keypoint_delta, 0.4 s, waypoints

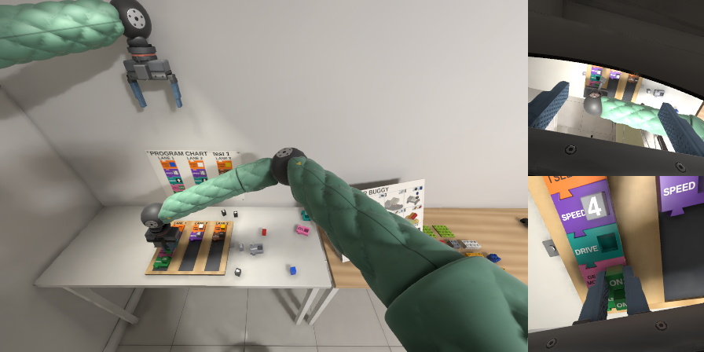R -400 713 384, -8 99 -6, 100 8 0, 19. L -341 184 606, 0 100 0, 100 0 0, 110. Camera 759, 0 63 77, 100 -1 0

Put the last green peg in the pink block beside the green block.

R488507489537505518499499518 L499500500501500500501500500
